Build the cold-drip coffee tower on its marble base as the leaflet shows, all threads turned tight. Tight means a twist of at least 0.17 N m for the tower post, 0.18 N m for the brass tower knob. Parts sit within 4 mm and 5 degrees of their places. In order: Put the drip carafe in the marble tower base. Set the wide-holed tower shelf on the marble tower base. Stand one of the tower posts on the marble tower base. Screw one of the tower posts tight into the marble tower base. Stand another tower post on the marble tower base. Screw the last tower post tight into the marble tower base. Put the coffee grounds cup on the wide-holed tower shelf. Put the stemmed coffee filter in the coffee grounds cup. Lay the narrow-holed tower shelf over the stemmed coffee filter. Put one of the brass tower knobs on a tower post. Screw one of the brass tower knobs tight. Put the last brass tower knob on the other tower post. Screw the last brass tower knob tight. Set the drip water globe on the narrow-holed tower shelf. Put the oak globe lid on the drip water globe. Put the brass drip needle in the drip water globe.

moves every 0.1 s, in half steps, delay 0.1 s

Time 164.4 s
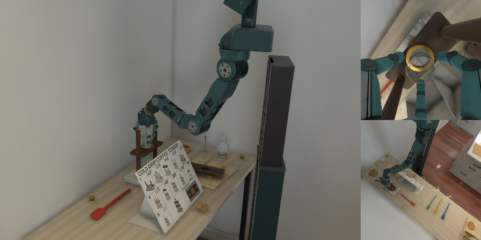C519 R462701756501599515596504471070t500457653i537521652m463521653e527661701

R500414500
R500408500
R500410500t500503500i498499500m503499500
R499414492500498500500t500509500i493496500m507496500
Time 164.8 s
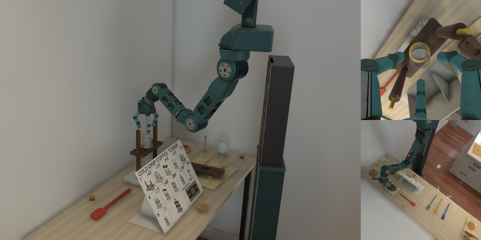C519 R463684756500599515596504471069t500457653i537521652m463521653e523657704

R500422478501492504500t500512500i490494500m511494500
R499434453505484509500t500512500i490494500m511494500
R498446428509474512500t500511500i490494500m510494500
R501460412509468514500t500506500i496498500m505497500
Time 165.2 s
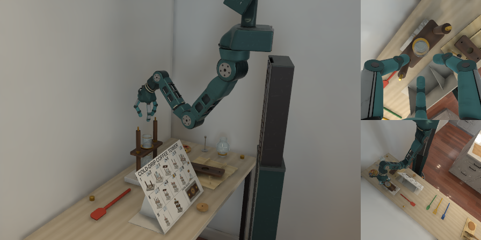C519 R462669750495598518597509479045t500470653i527516652m474515653e521657703

R501474408510466515500t500504500i496498500m504498500
R499484402508466514500t500503499i497498499m504498499
R497494398503466514500t500507498i492495497m508495497
R499502396501464513500t500501500i499499500m502499500
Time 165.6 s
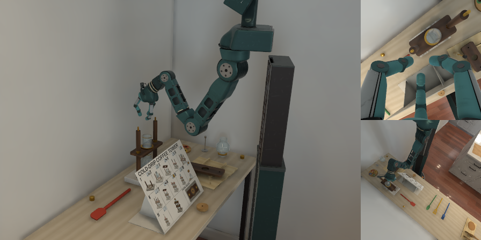C519 R462663730480596521598520504032t500476652i522513652m479512652e527663694

R500508393500464511500t500498501m498501501
R499508397499464509500
R499508402498466507500
R499508415498470505500
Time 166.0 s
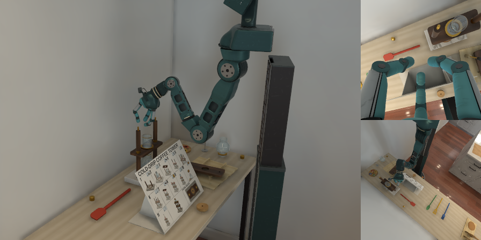C519 R461664709468593515592527529031t500476653i521512652m480512652e533667685

R499508430500474504500
R500506449499480503500
R499504464499486503500
R500502483
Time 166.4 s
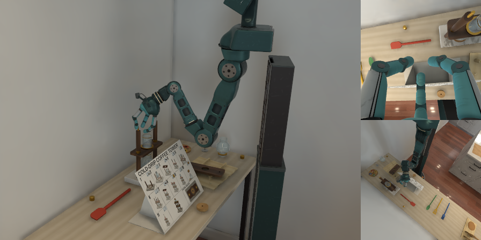C519 R461666695463593509585529544032t500476653i521512652m479512653e536668681

R500502494498498501500
hold
hold
B499500499
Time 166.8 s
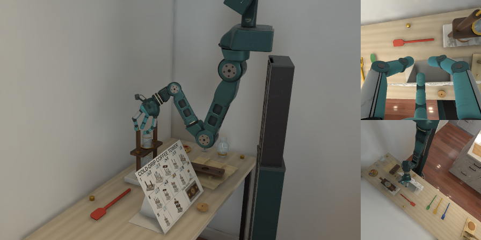C519 R461666693463592508584530545032t500476653i521512652m479512653e537669681

B494500493
B485500482
R503498501 B473501467
R508496503 B461502453
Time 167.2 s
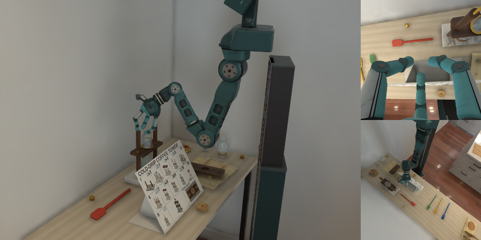C519 R464667697463593509586530542032t500476653i521512652m479512653e543669682

B452502442
B444503435
B438504427
B435505422
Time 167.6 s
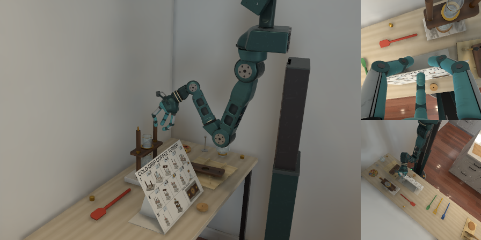C519 R492666712465592515591530527032t500476653i521512652m479512653e567669684

R501500497 B434505421
B434505423
B436504427
B442504432
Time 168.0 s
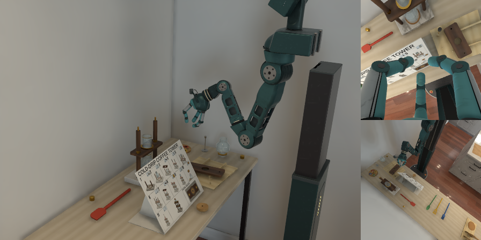C519 R530666724469592523595530506032t500476653i521512652m479512653e597669679

B449503440
B458503450
B468502463
R493502503 B479501476
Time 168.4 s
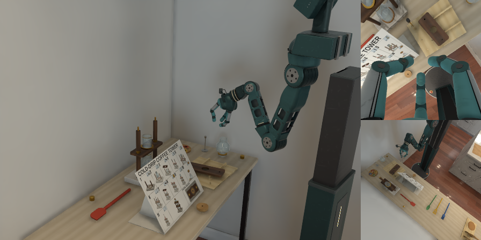C519 R560666726473592528595531489032t500476653i521512652m479512653e617669672

R493502503 B491501491
R492502502 B503501494
B517501487
B529500474
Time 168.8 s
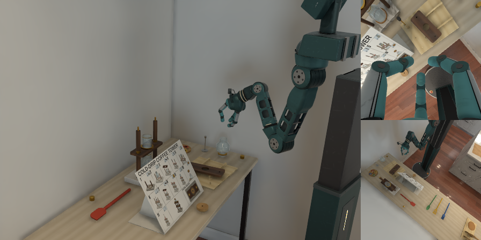C519 R564666726474592529594531487032t500476653i521512652m479512653e617669673

R496504507 B541499460
R497504508 B550498452
B558497448
R500502504 B564497444
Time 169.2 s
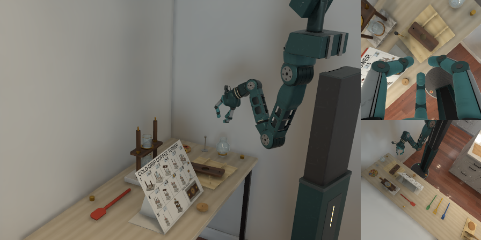C519 R561666747477592531593530477032t500476653i521512652m479512653e608669690

B567496442
R501500503 B569496441
B567496442
B564496447
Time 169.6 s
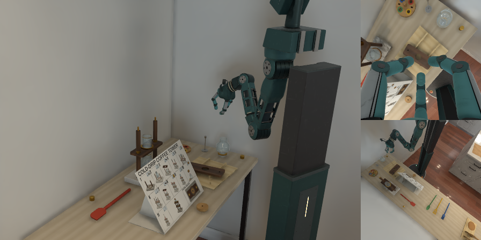C519 R561666780483592534588530463032t500476653i521512652m479512653e598669717

B557497453
B549497461
B538498469
B526499479
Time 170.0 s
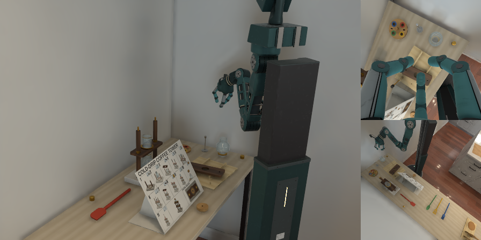C519 R566666807488593536582530451032t500476653i521512652m479512653e594668737

R501496492 B514499491
R499496492
hold
hold
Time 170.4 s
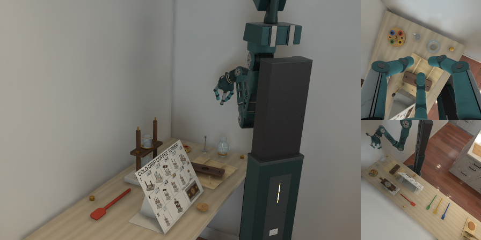C519 R566666813489592536581530449032t500476653i521512652m479512653e593668740

hold
hold
B500500500
R500504500
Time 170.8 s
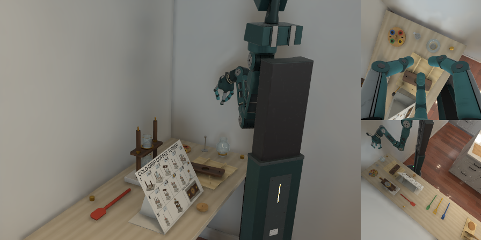C519 R566666812488592536581530449032t500476653i521512652m479512653e593669740

R500514498e500514500
R500530498e500532502
R500544500e500544502
R500552502e501548494
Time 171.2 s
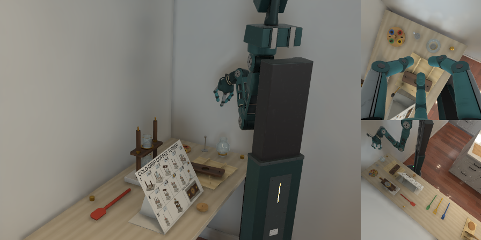C519 R566670812488592536581530449032t500476653i521512652m479512653e593674740

R500554502e501546492
R500550500e501544494
R500544498e500544498
R500542498e500544500
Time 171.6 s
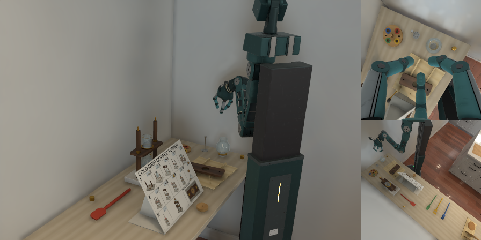C519 R566681812488592536581530449032t500476653i521512652m479512653e594683739

R500540500e500544502
R500540500e500542502
R500544500e500542500
R500544500e500542500
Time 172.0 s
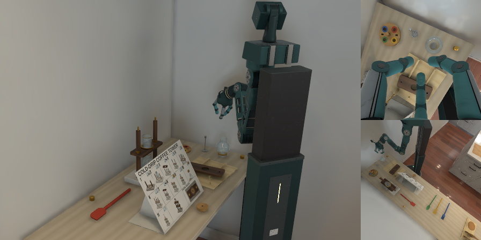C519 R566690812488592536581530449032t500476653i521512652m479512653e594692739

R500538500e499542504
R500526500e498538514
R500514500e498522512
hold
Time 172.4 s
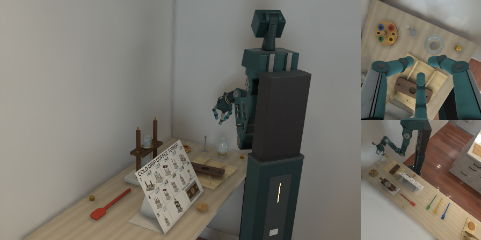C519 R566697812488592537581530449032t500476653i521512652m479512653e593700740

hold
hold
hold
R491510519496496497500
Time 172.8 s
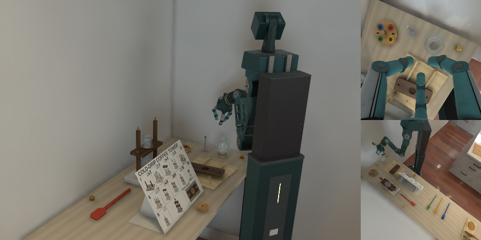C519 R566697812488592536581530449032t500476653i521512652m479512653e593700740

R479522541491492495500
R468536564485488492500
R462546579481484489500
R456552586477482488500
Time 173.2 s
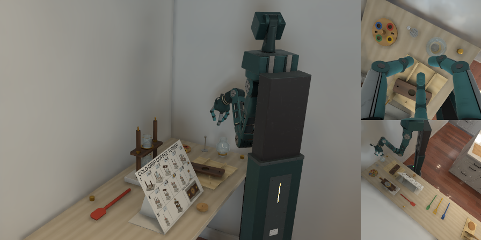C519 R562702821491595528585522452032t500476653i521512652m479512653e590695751

R456554586476482488500
R459558583474484488500
R462560577475484490500
R469558560481486493500
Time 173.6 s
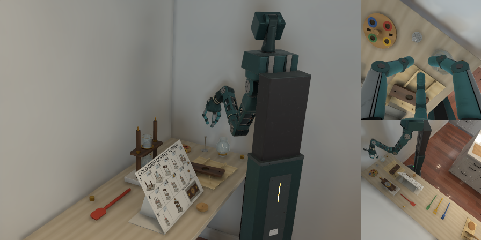C519 R553714838497600509592506460032t500476653i521512652m479512653e584684770

R479554543486490496500
R488546524
R494534511498498500500
R498520502
